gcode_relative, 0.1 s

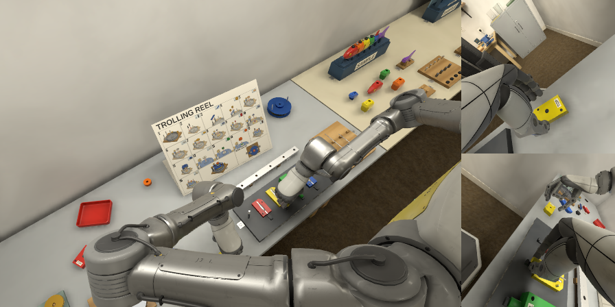R 384 7 47, 0 0 -100, 0 100 0, 0, tips 17 38 134, 17 61 135, 7 49 68, -11 47 60. L 376 280 46, 0 0 -100, 100 -9 0, 49, tips 13 -18 134, 25 -84 135, 7 -83 135, -11 -43 71. Base. Camera 157 421 952, 47 -35 -81, -60 -80 -1

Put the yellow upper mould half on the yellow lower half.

T1 G91 G1 X0.0 Y0.0 Z0.0 A0.0 B0.0 C0.0 S0.0
T2 G91 G1 X0.2 Y-0.4 Z0.0 A0.0 B0.0 C0.0 S49.3
